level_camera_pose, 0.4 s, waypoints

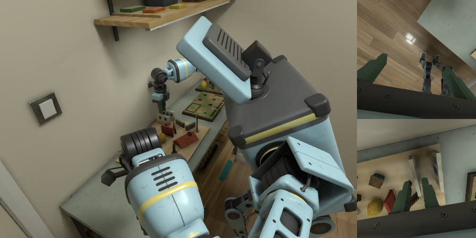R -119 638 1048, 0 100 1, 46 0 89, 22. L -88 497 332, 1 100 0, 9 0 100, 110. Base. Camera 741, -2 56 83, 100 4 0
R470659512500600501546500589022 L478624333501600500509500600110 B500500500

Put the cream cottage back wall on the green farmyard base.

R470671511500600501547500588022
